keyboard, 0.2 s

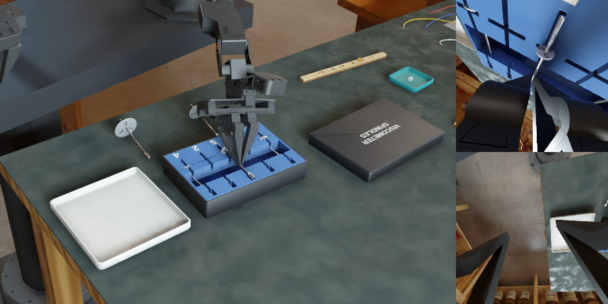R -355 510 845, -5 100 -2, 73 5 68, 66. L 42 695 916, 9 80 -60, 79 31 53, 2. Camera 744, 2 60 80, 100 -3 0

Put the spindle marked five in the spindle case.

L> a1 f6 x2
